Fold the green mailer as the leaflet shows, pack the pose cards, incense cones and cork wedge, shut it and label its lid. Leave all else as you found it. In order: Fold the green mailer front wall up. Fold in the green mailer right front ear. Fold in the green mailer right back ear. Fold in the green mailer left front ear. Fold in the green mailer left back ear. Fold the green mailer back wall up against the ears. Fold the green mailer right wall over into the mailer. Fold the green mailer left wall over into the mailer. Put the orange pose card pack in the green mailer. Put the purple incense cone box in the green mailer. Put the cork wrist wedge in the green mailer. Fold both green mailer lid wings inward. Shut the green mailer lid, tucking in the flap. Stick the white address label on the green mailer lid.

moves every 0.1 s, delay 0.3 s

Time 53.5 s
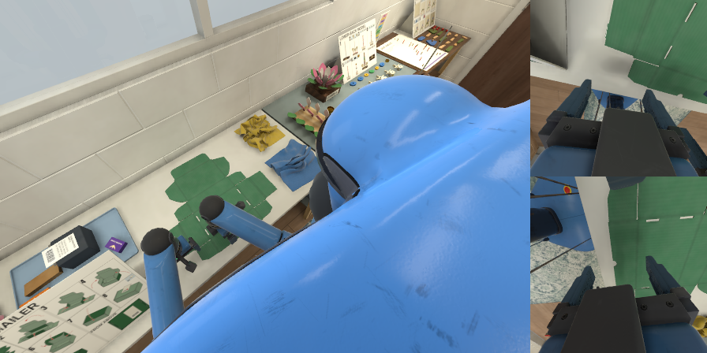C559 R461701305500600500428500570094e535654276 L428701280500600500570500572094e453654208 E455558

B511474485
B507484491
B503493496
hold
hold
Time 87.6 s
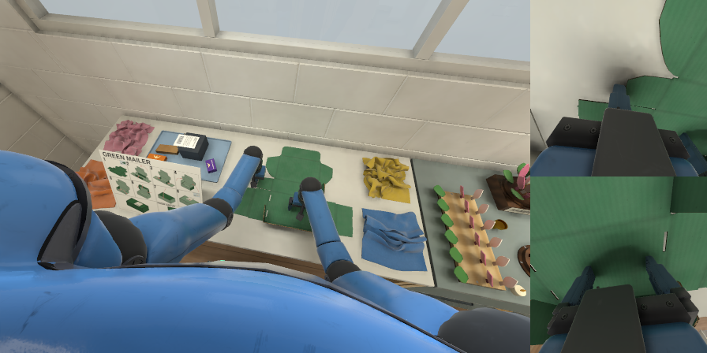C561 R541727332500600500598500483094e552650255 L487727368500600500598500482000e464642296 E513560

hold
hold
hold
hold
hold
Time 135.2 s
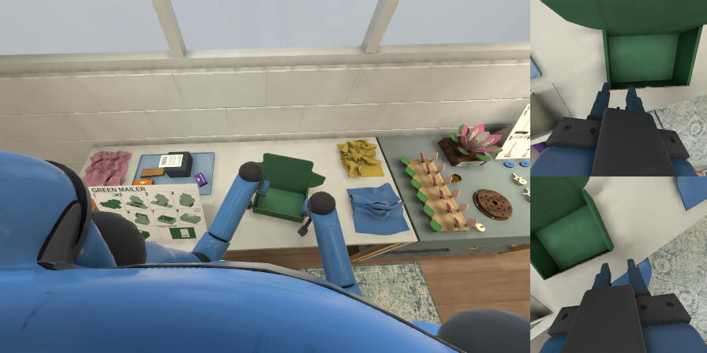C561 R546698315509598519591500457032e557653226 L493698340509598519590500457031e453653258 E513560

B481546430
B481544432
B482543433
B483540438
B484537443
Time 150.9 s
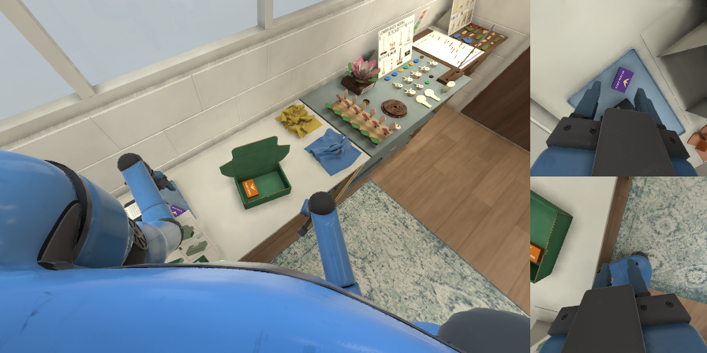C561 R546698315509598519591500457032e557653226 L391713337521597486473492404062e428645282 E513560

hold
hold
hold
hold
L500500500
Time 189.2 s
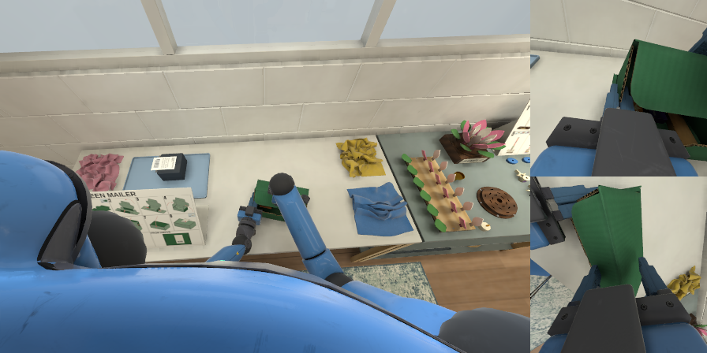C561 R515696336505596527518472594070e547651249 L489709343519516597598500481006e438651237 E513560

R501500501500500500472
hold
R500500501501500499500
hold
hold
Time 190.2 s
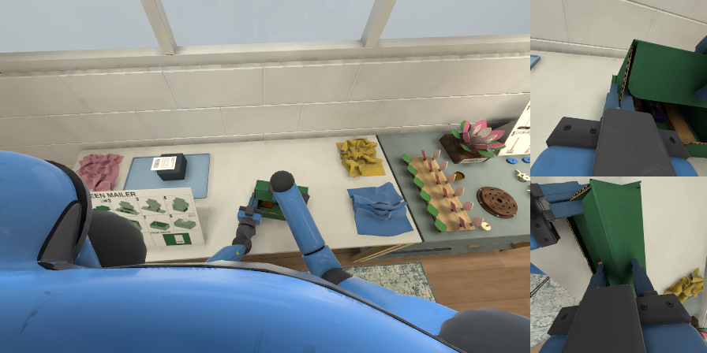C561 R516697337506596527518472594045e547651250 L489709343518516597598500482006e438651237 E513560

R500501502500498501500 L501500500500501500519
R501501503500497501497 L500500498
R501501503501498500500 L496496481
R501503501504499499494 L491492462
R500506498510499498500 L485488456
R499510495515500497500 L479486461
R499511493516501497500 L473485475
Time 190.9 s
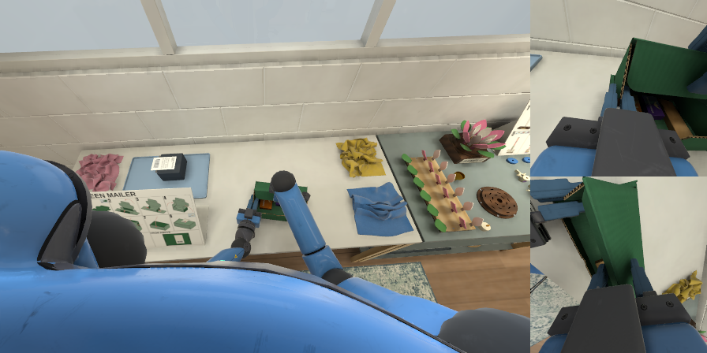C561 R516697338505595530515470594044e547651248 L487708335519516597598500481024e431649233 E513560

R499511494514500498500 L469484489
R499512495513500498500 L472486496
R500514495515500498500 L485493498
R500516495516500498500
R500518495517500497500
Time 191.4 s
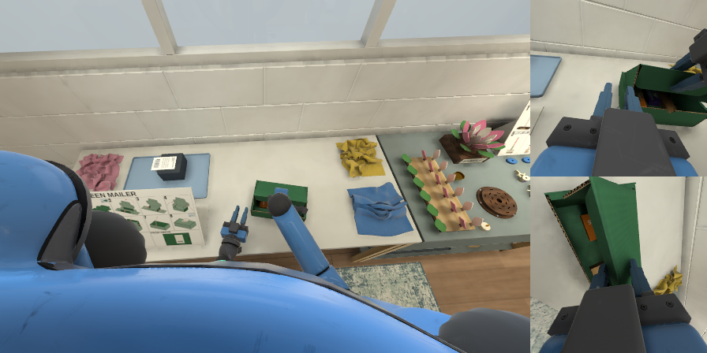C561 R516703335509583555513445582039e553653236 L473700323519516597598500481025e422641218 E513560

R499515495511500498504
R499507496496500501500
R499500497485500503520
R499498497481500503500
R499500495480499503524
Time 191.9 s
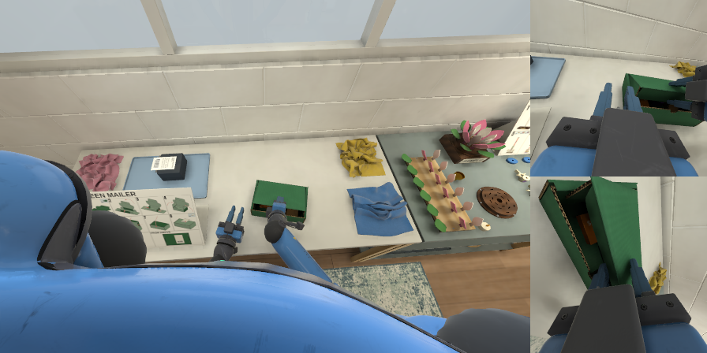C561 R515709332511574567512433573040e556653229 L472699323519516597598500481025e423641216 E513560

R498500494481500504500
R498502492481500504500
R499506490481500503500
R499508490482500503500
R499510493483500503500
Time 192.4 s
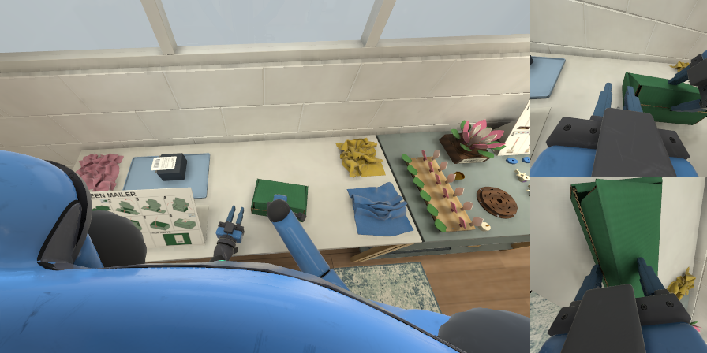C561 R514709329505593536514464592065e551653237 L472699323519516597598500481025e423641216 E513560

R499511496485500502500
R500511498488500502500
R500509499491500502500
R500505499
hold
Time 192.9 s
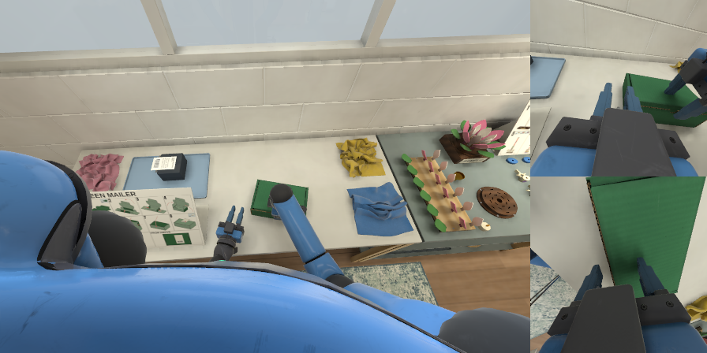C561 R514714326501599511515489598064e547651248 L472699323519516597598500481025e423641216 E513560

hold
R503487499500502500466 L499495506500493498497
R505473499500503500500 L497491513500485497500
R514470498502507501500 L495491517498481496500
R531477494504516503500 L494489520496477494500
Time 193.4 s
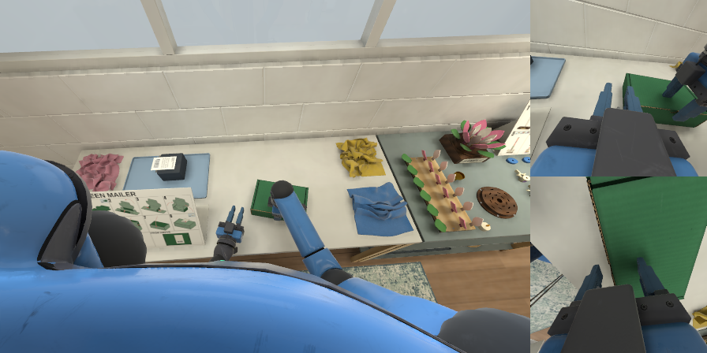C561 R515713326501600507516493598064e547651249 L472698324515515598599498485025e421641219 E513560

R545483491505523505500 L494488521494475494500
R550484489505525506500 L495487520492475494500
R550483489506525505500 L495487520490475493500
R549483490506525504500 L496488520488477491500
R549484491505525505500 L496489521486479490500
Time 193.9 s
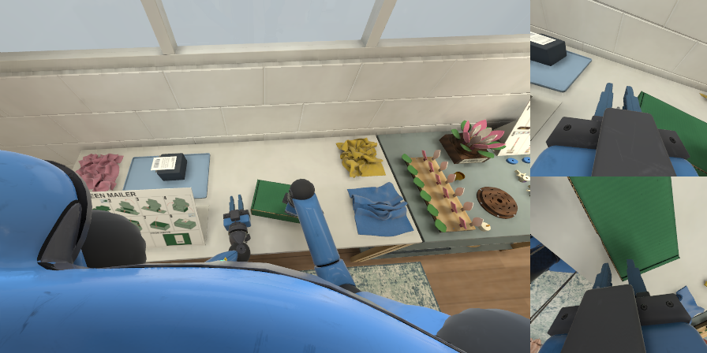C561 R532701322497599514547489588030e554653237 L469692334476524594596489527022e426647232 E513560

R549484491505525505500 L496489521485480489500
R549484490506525504500 L498488521484483487500
R550484490506526504500 L500488521483487485500
R551483490506526504500 L501488521482490483500
R551483490506525504500 L502488522483493481500
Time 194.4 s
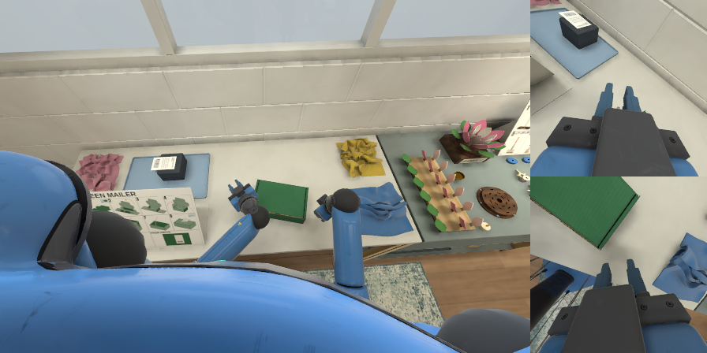C561 R562691316497596528585488551030e556653224 L467685347452558566572484567022e444653244 E513560

R550483489505525505500 L504487522484496480500
R550483490505525505500 L505487522485500478500
R551483490506525504500 L505487523488504477500
R552483489506526504500 L506486523490507476500
R543486491504522503500 L507484523493510475500
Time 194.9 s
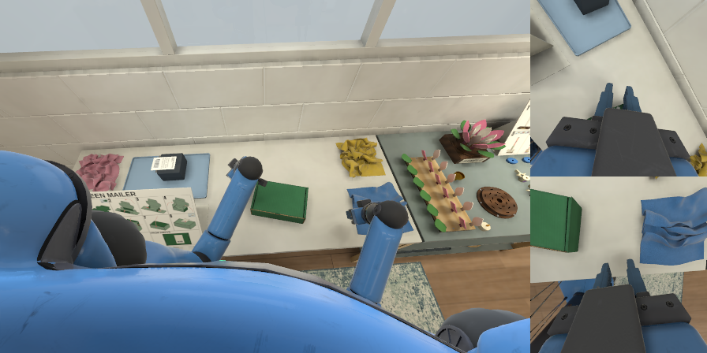C561 R587682312502593537599494509030e553653222 L468679358473587542561482577022e455653263 E513560

R524492495502512501500 L508483525497513474500
R509497498501505500500 L508482526500515474500
L507481525503517474500
L506480524507518475500
L506480524511519476500
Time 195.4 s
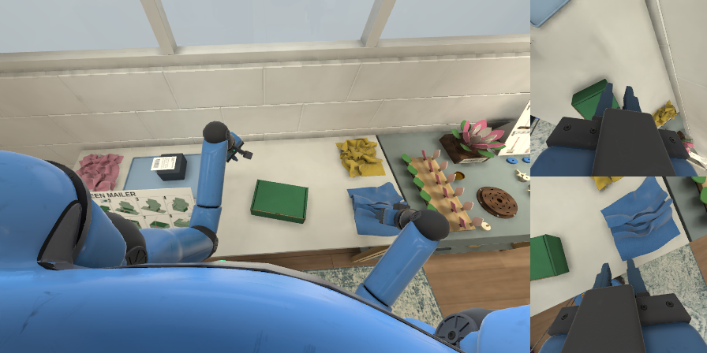C561 R605677308509591541598500479030e553653226 L471670372525591533563459566022e452649280 E513560

L506482521512517479500
R501500500 L505485516511514484500
L504487513511511488500
L503489512511510489500
L502491509509508491500
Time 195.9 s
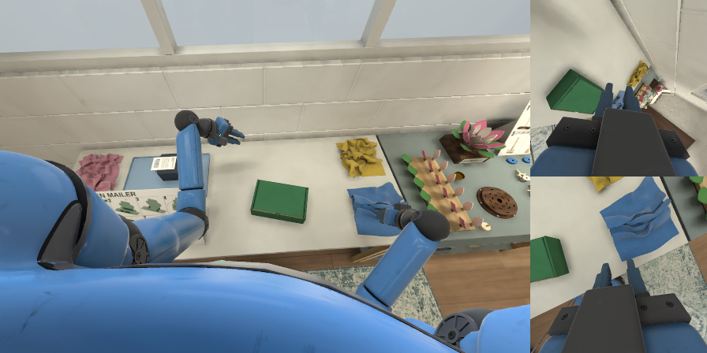C561 R605676308509591541598500478030e554653226 L474660384568566531556425535022e446645290 E513560

L501495504
hold
L500500500500500500500
hold
hold
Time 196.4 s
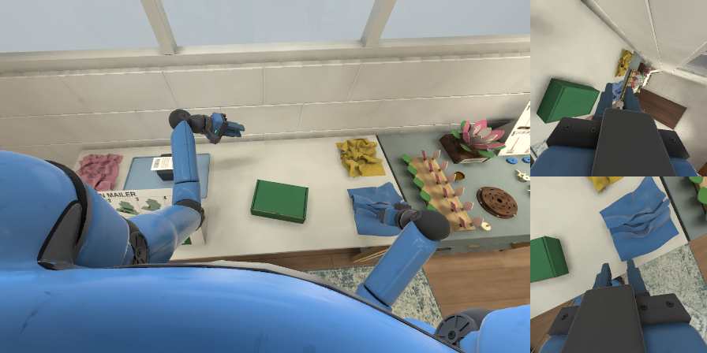C561 R605676308510591541598500478030e554653226 L475657388579553531550415519022e443643294 E513560

hold
hold
hold
R500499499
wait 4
B499503499
B497507499
B496512498
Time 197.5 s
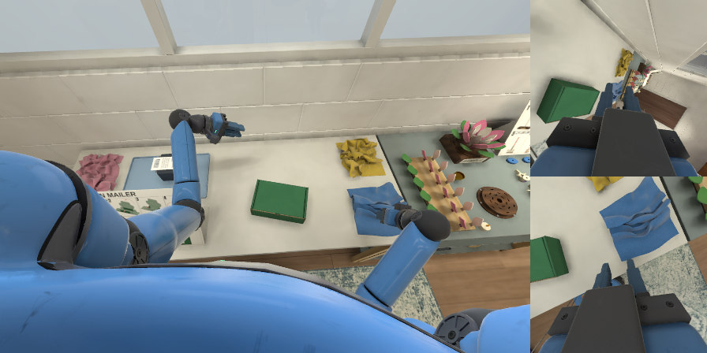C561 R605676308510591541598500478030e554653226 L475657388579553531550415519022e443643294 E513560

B494515498
B493519497
B492522496
B491526496
B489529495
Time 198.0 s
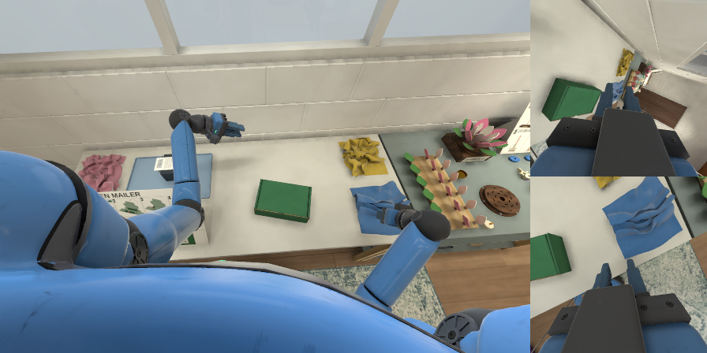C561 R605676308509591541598500478030e555653226 L475657388579553531550415519022e444643294 E513560

B488532494
B487535494
B486538494
B485541494
B484543493
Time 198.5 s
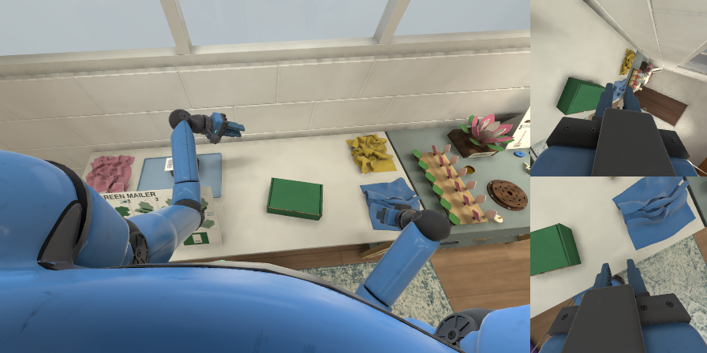C561 R605676308509591541598500478030e553653226 L475657388579553531550415519022e443643294 E513560

R499500500 B483544493
B483546492
B483548492
B482549492
B482549492
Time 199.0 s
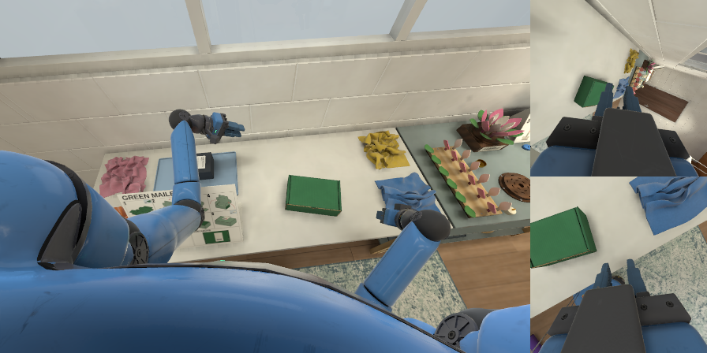C561 R605676308509591541598500478030e553653226 L475657388579553531550415519022e443643294 E513560

B482550492
B482550492
B481550492
B482550492
B482549492
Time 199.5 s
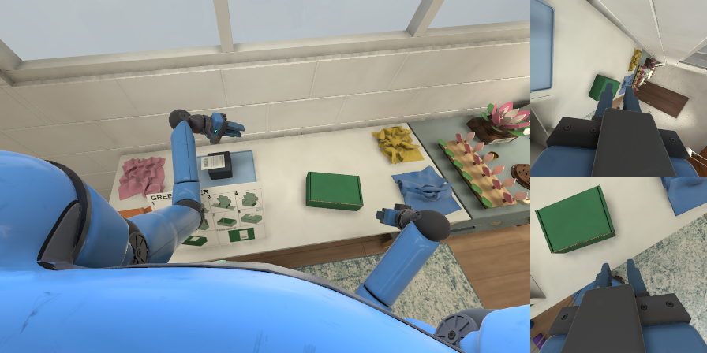C561 R605676308510591541598500478030e554653226 L475657388579553531550415519022e443643294 E513560

B483547492
B483546492
B484545492
B484543493
B485540494
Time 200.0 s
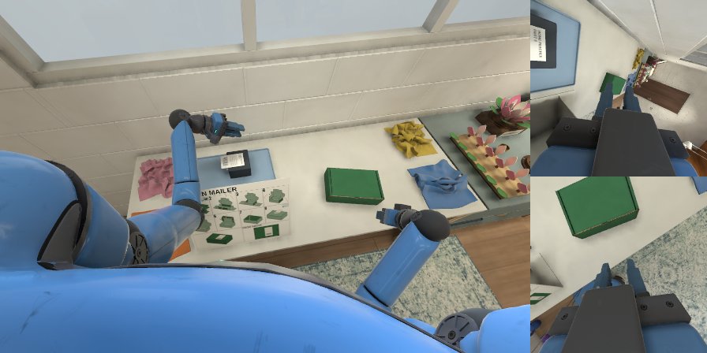C561 R605676308510591541598500478030e556653226 L475657388579553531550415519022e446643294 E513560

B486538494
B487535494
B488532494
B489529495
B490526496
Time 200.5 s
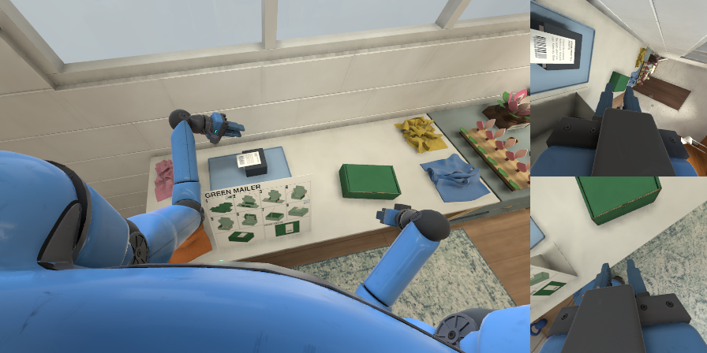C561 R606676308510591541598500478030e554653226 L475657388579553531549415519022e444643294 E513560

B492523496
B493519497
B494515498
B496511498
B498507498
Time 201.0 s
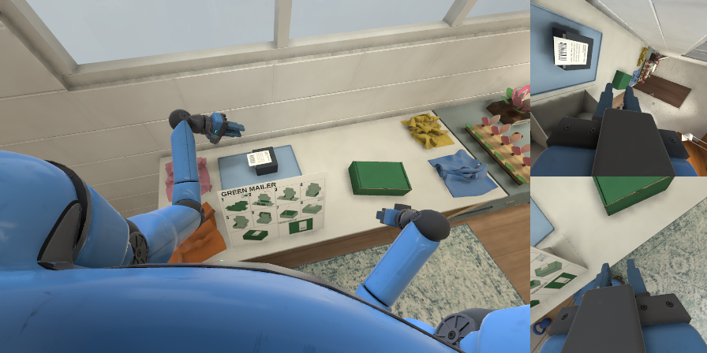C561 R606676308510591541598499478030e555653226 L475657388579553531549415519022e445643294 E513560

B499504499
hold
hold
hold
hold
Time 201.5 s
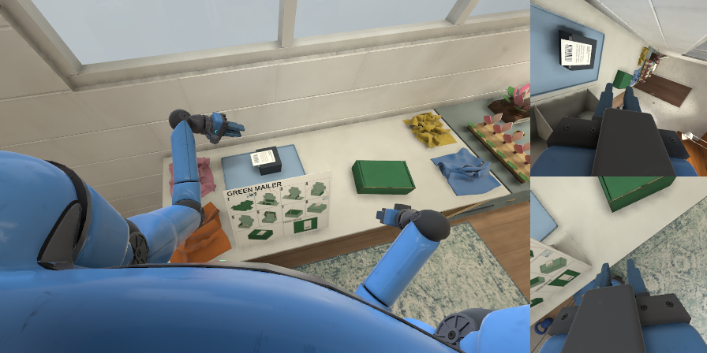C561 R605676308510591541598500478030e554653226 L475657388579553531550415519022e443643294 E513560

hold
R500502500 L500502500
R500509500e500509500 L500509500e500509500
R500517500e500518500 L500517500e500518500
R500523500e499521499 L500523500e500522499
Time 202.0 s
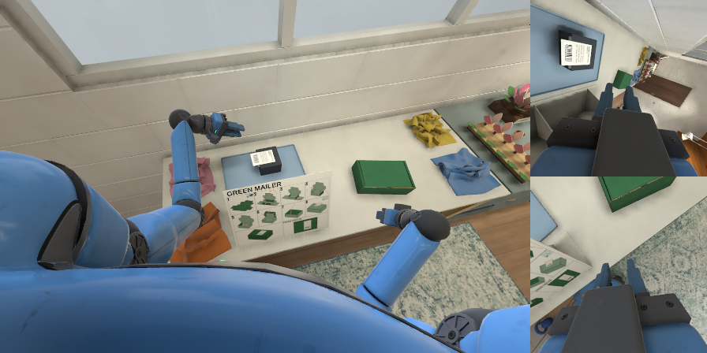C561 R605677308510591541598500478030e554653226 L475657388579553531550415519022e443643294 E513560

R500525500e499520498 L500525500e500521499
R500522500e499520499 L500522500e500520499
R500519499e500520500 L500519500e500520500
R500519499e500520500 L500518500e500520500
R500519500e500520500 L500519499e500520500
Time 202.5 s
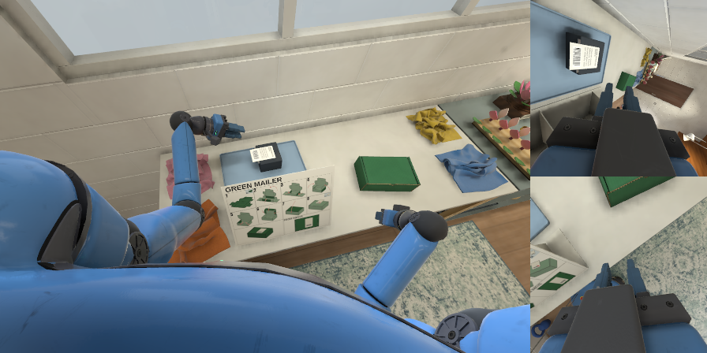C561 R605678308509591541598500478030e553653225 L475659388579553531549415519022e443643293 E513560

R500519500e500520500 L500519500e500520500
R500516500e501520501 L500516500e500520501
R500508500e502515502 L500508500e500515501
hold
hold
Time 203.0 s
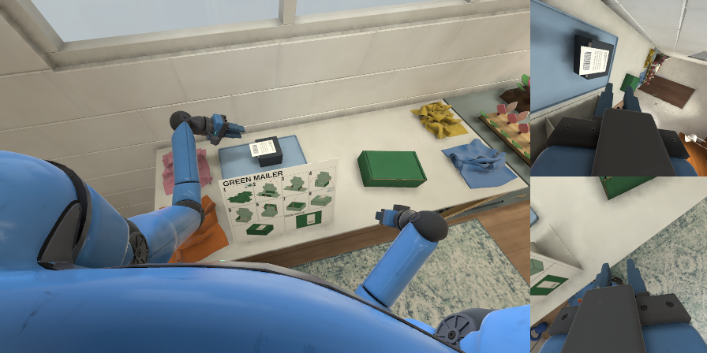C561 R605677308510591541598500478030e553652225 L475657388579553531550415519022e443642293 E513560

hold
hold
L500503500
L499516500501500496500
L499530500503500493500
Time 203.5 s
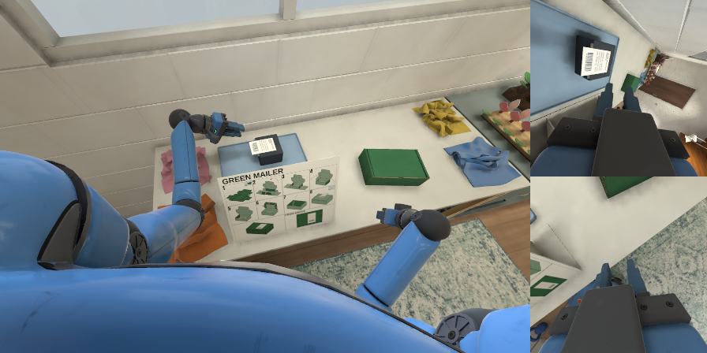C561 R605676308510591541598500478030e554653226 L475657388579553531550415519022e443643294 E513560

L499536500503500492500
L499536501503500491500
L498536501503499491500
L498534500503499493500
L499527500502500496500
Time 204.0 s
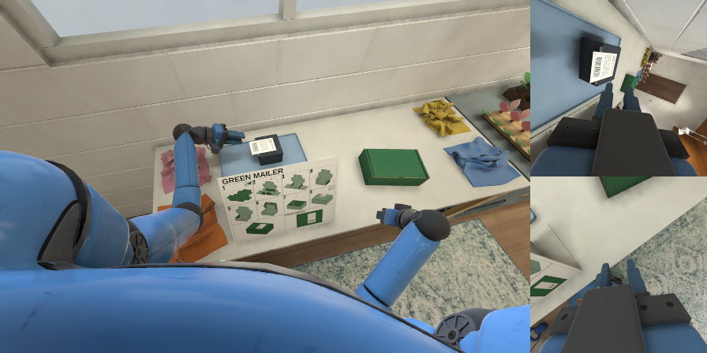C561 R605676308510591541598500478030e554653226 L475674389586540533537408515022e442644292 E513560

L500518500
L500508500
hold
hold
L510513503
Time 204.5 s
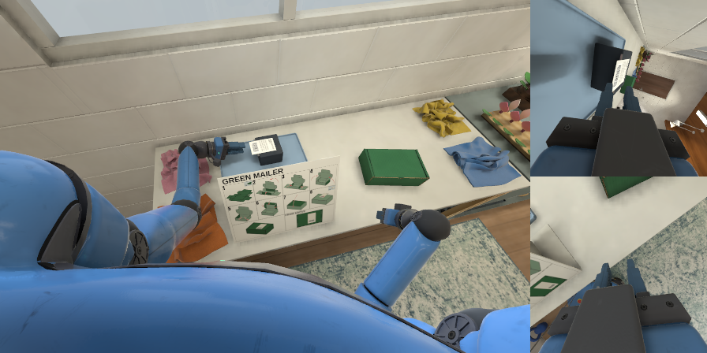C561 R605676308510591541598500478030e554653226 L474684389588534534532406512022e441643294 E513560

L519524507
L522517509
L520506509
L515501506
L510499503500499500478
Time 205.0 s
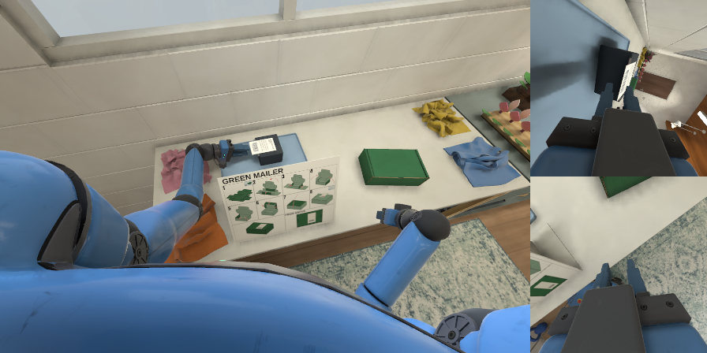C561 R605676308510591541598500478030e554653226 L481691391588534534532406512022e443640299 E513560

L505496501
L502494500
L501495500
hold
hold
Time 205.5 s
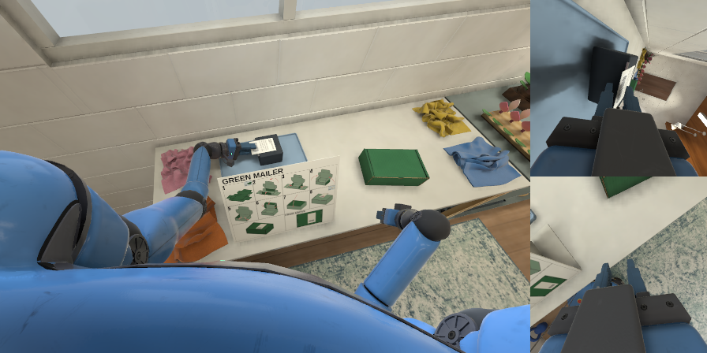C561 R605676308510591541598500478030e554653226 L486690393587534535532406513022e445640299 E513560

hold
hold
hold
L499499499
L499492499
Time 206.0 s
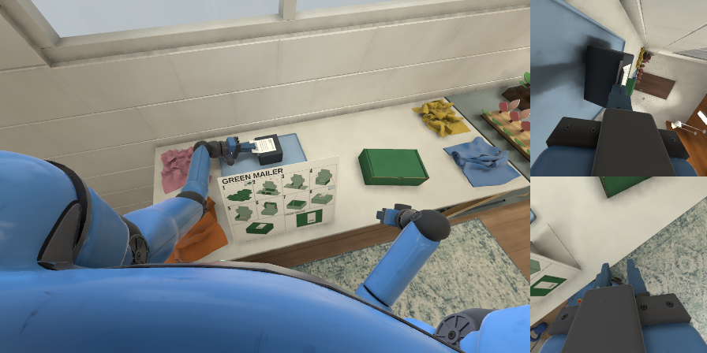C561 R605676308509591541598500478030e553653226 L486688394588533535531406511001e445640300 E513560

L499480500
L500472500
L500469500
L500467499
L500461494
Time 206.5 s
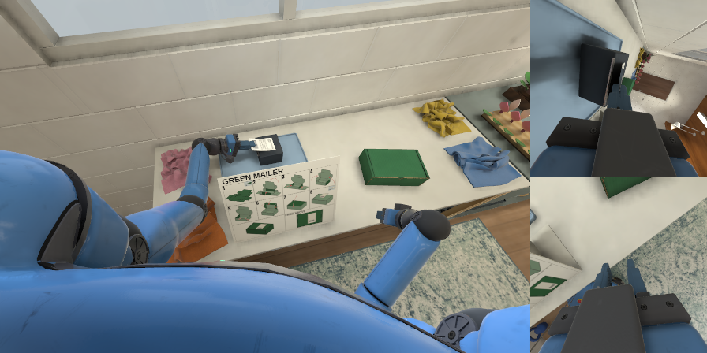C561 R605676308510591541598500478030e554653226 L486679393587534535532406513000e445642296 E513560

L499456489
L498453487
L498452487
L498452487
L500453486500499499500
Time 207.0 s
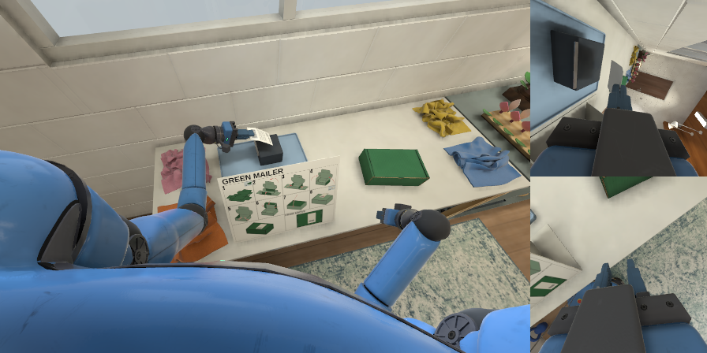C561 R605676308510591541598500478030e554653226 L486659389587535535532406513000e446645290 E513560

L504455485501494500500
L510458484501490500500
R500500499 L520464481501488500500
L530472480501487500500
L537482480501487500500
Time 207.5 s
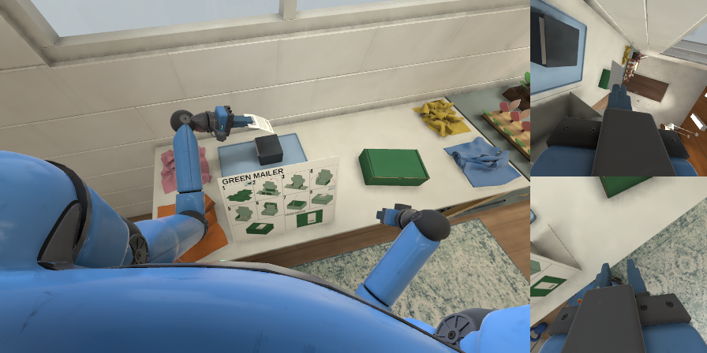C561 R605676308510591541598500478030e554653226 L487633381583535543531406515000e447647284 E513560

L540490481501487500500
L541495481502487500500
L542497481502487500500
L542498482501487500500
L539498483501488500500
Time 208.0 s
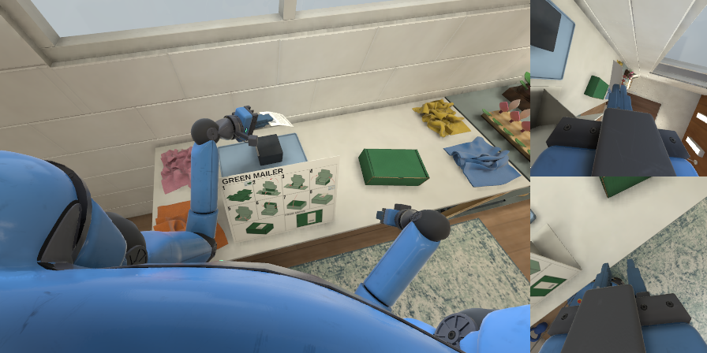C561 R605676308510591541598500478030e553653226 L507624371569535563528406521000e454651271 E513560

L523499489501492500500
L506500497
L499500501
hold
hold
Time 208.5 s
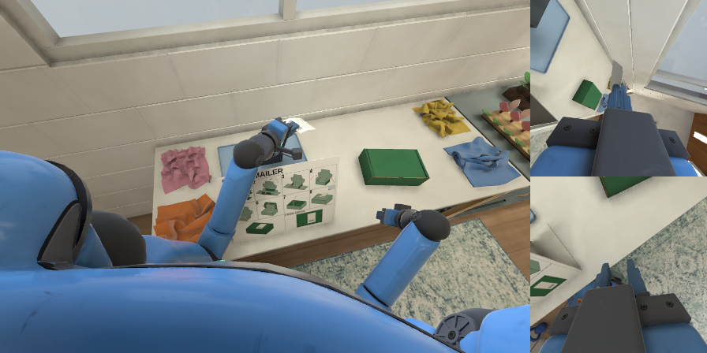C561 R605676308509591541598500478030e553653226 L523623364557534575524406524000e458652265 E513560

hold
B500499500
B501495501
B501489503
B502483504
